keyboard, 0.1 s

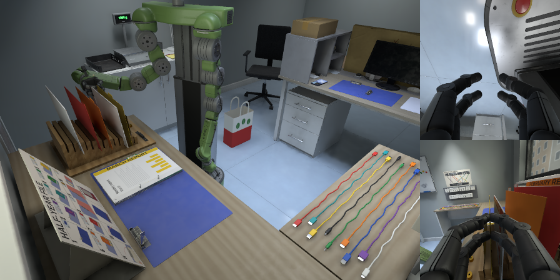R -552 503 1209, 64 0 -77, -76 7 -64, 0, tips 18 -5 146, 18 5 146, -18 5 146, -18 -5 145. L 33 1171 1345, 26 94 24, -71 2 70, 29, tips 18 23 146, 18 -22 147, -18 -22 147, -18 22 147. Base. Camera 1576, 1 55 84, 100 -1 0

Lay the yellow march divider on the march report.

R> a1 r20 s1 k1
